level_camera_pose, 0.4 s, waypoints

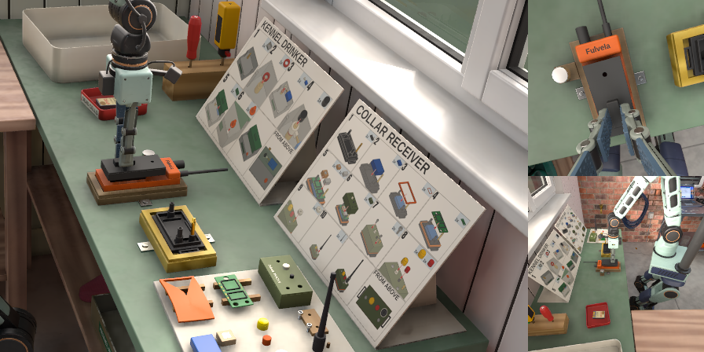R -161 791 1449, 0 100 0, 41 0 -91, 16. Base. Camera 1697, 6 49 87, 99 -13 0
R460698612500600500541500409016 B500500500

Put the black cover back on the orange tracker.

R460698613500600500540500408009
